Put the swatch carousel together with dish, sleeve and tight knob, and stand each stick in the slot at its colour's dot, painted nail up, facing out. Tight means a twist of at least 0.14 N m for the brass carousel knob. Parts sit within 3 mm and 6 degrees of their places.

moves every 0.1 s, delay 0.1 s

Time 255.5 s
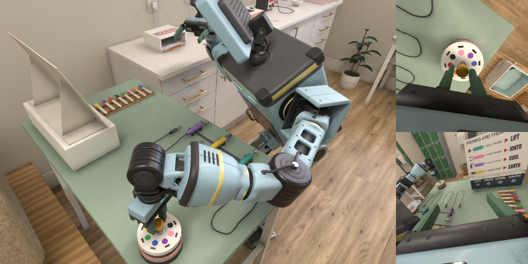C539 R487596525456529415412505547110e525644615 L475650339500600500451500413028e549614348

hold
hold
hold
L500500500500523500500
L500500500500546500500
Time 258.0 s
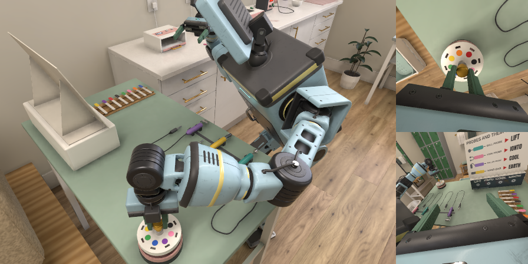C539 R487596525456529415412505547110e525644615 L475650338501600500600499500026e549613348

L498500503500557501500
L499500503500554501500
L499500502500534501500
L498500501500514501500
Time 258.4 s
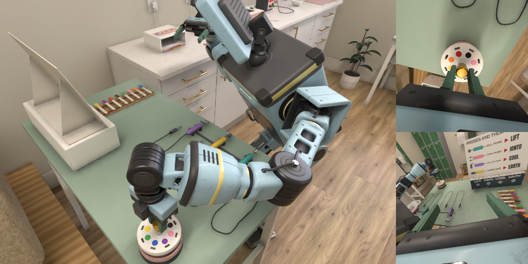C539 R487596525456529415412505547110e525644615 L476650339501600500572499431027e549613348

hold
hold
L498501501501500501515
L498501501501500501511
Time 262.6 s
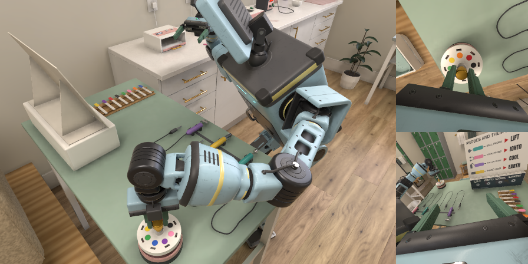C539 R487596525456529415412505547110e525644615 L475650339500600501600500509028e549614348

L499500499500556501500
L498500500500552501500
L498500501500534501500
hold
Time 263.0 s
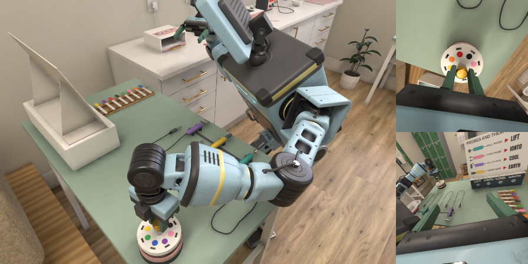C539 R487596525456529415412505547110e525644615 L476650339501600501577500436028e549613348

hold
hold
L498500501500501501520
hold
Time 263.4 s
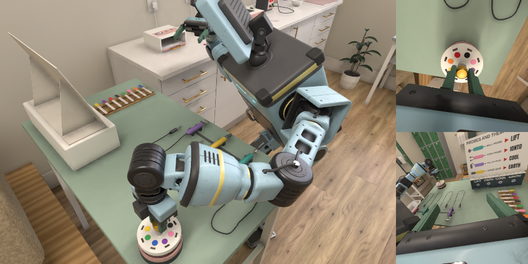C539 R487596525456529415412505547110e525644615 L476650339501600500569500428027e549613348

L498500501
hold
hold
hold
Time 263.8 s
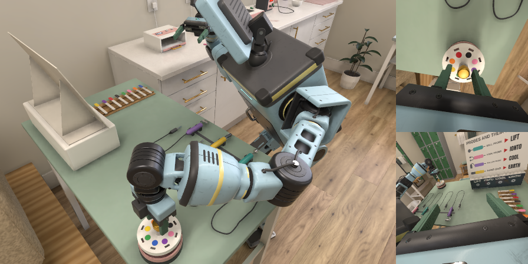C539 R487596525456529415412505547110e525644615 L475650339500600500568500427047e549614348

hold
R500500500500500500460 L500489500
R500500500500500500460 L500477500500500503500
R500500500500500500460 L498471500499499513500
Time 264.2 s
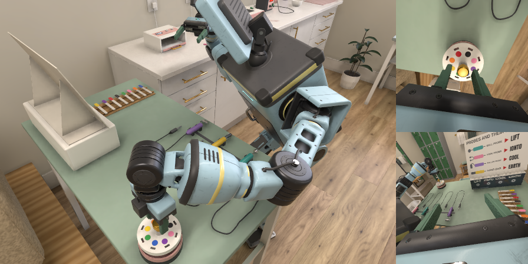C539 R487596525456529415412505547095e525644615 L475647339499600500568501427047e549613348

R500500500500500500460 L498473500500495520504
R501500500500500500460 L505479501505487519500
R500500500500500500465 L511486504510480514500
L516493506515475509497
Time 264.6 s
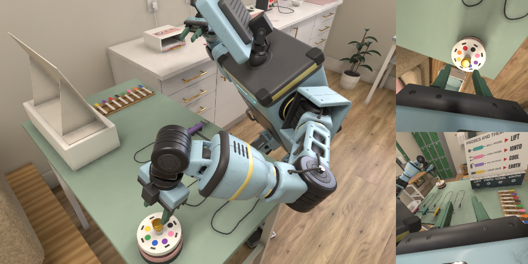C539 R487596525456529415412505547037e525644615 L476637340474597502575521437051e559612343

L519496506519472505500
L520498506520471503500
L520498506520470503500
L520498506520470503500
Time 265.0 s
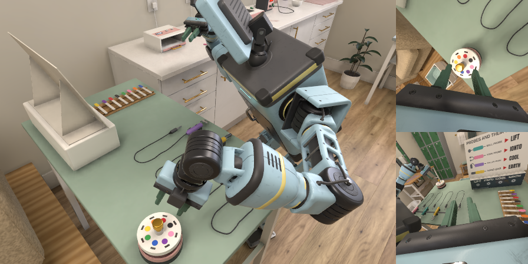C539 R487596525456529415412505547024e525644615 L484635342463592513590539481048e573616338

L520498505520470504500
L520498504520471504500e539504495
L520497504521470503500e540502498
L519497505521471503500
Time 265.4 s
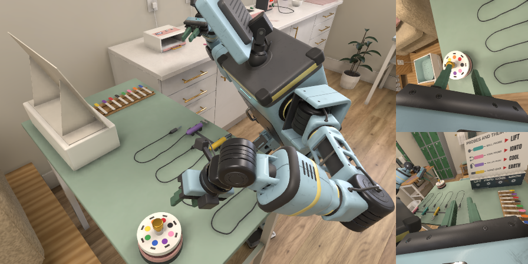C539 R487596525456529415412505547024e525644615 L492634345449584520584543533048e589619336

L519498504521470503500
L520498503520470503500
L520498503520471503500
L520497503520471504500
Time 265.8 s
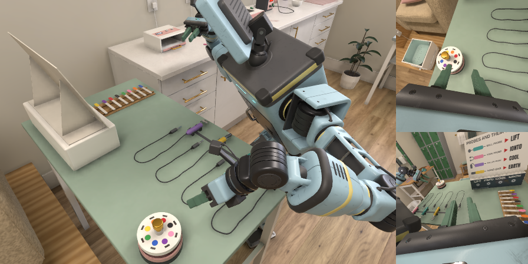C539 R487596525456529415412505547024e525644615 L501633347436575518557530577048e605620337

L519498502519472504500
L517498502516475503500
L514498501514480502500
L509499501510486501500
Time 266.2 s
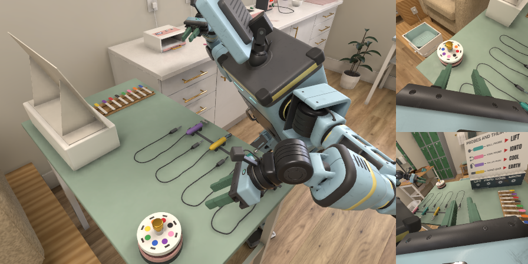C539 R487596525456529415412505547024e525644615 L508632348427567509521510597048e620621341

L506500500507490501500
L504500500504494501500
L503500500502496500500
hold
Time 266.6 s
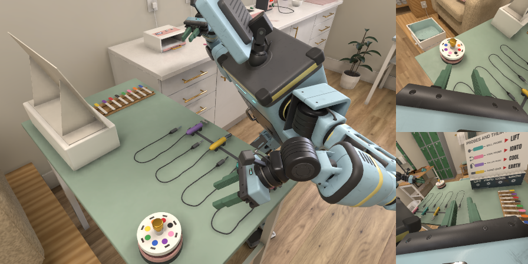C539 R487596525456529415412505547024e525644615 L511632348425565505507501600048e625620343

hold
hold
B500499503
B500497512
B501493524
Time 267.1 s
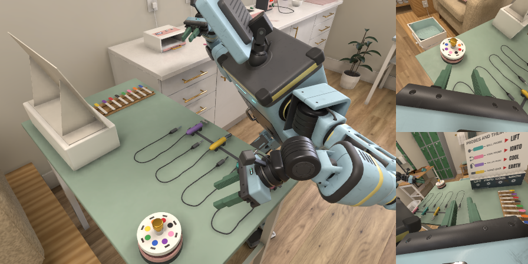C539 R487596525456529415412505547024e525644615 L511632348425566504506500600048e626620343

B501490537
B502486549
B503484558
B503482566
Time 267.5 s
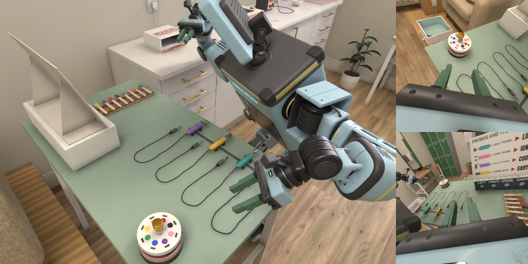C539 R482596518465529411408505538024e510644611 L524632344425566497496500600048e638620351

B503481572
B503479576
B504479577
B504479576
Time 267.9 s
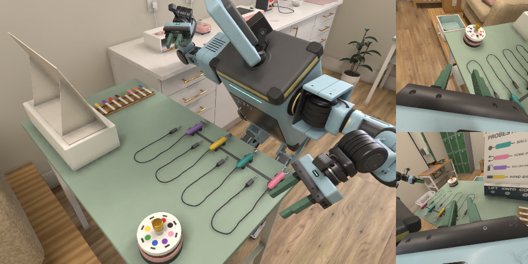C539 R473596502485529406402505517024e481644599 L551632341427566481475500597048e661620372

B504480573
B503482567
B502484560
B502486551
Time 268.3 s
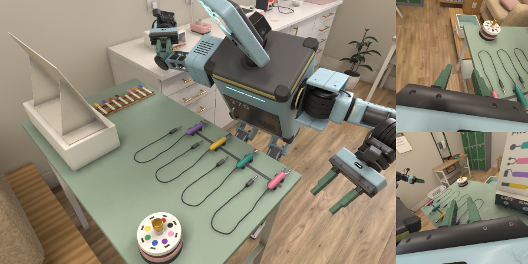C539 R466596484506529404400505496024e453644581 L577631344433566465454500589048e678620398

B502489539
B501493527
B500496515
hold
